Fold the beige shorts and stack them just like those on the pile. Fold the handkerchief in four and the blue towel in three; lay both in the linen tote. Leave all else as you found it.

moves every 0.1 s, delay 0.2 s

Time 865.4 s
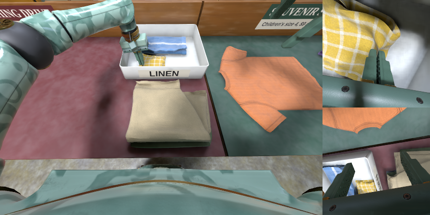C561 R569540323500598518500518402080e622515273 L475600369514599500401514501003e424540310 E500562

hold
hold
hold
L500498500500500500511
L500497500500500499517
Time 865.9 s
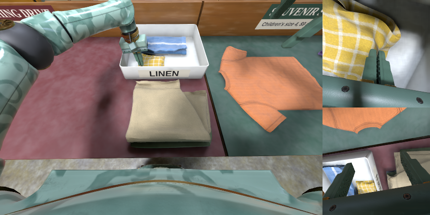C561 R569540323500598518500518402080e622515273 L475601369513599500401513501003e425540310 E500562

L500493500
L501489499500500500521
L504479499
L508471499500500500519
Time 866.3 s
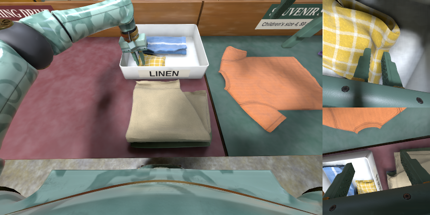C561 R569540323500598518500518402080e622515273 L475598369514599500401514501041e425539310 E500562

L513465496500500499500
L517465493500500498520
L518467491500500498500
L517470490500500498509
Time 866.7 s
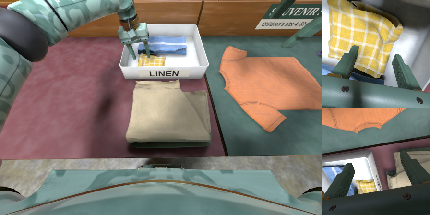C561 R569540323500598518500518402080e622515273 L479586368515599500401515501073e426532311 E500562

L513477491
L508485493
L504493496
hold
